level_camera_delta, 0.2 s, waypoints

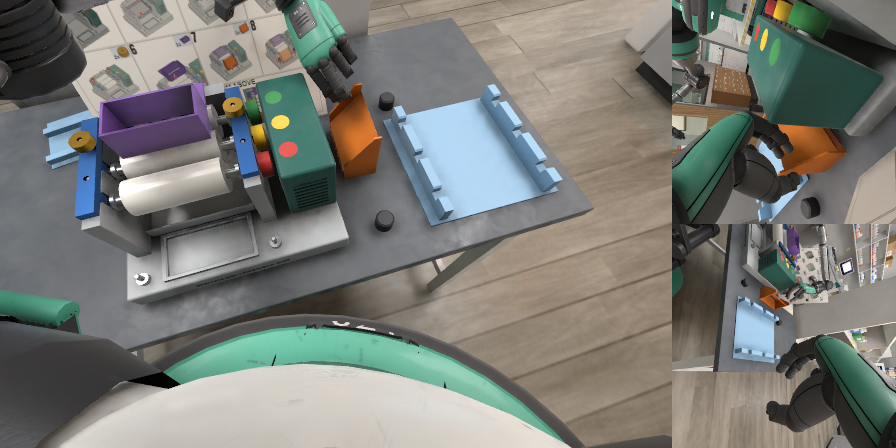R 521 174 149, 11 89 44, -95 -3 31, 38, tips 15 21 124, 24 73 125, 6 73 125, -10 40 66, -21 39 60. L -1 374 437, 50 86 10, -22 2 98, 25, tips 15 -27 125, 23 -67 126, 6 -67 125, -10 -40 66, -22 -39 60. Base. Head 9 60. Camera 1298, -1 91 41, 100 2 0

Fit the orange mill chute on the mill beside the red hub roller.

R500500500t500500500i500500500m500500500r500500500l500500500 L510517502500500500501t500500500i500499500m500500500r500500500l500500500 B500500500
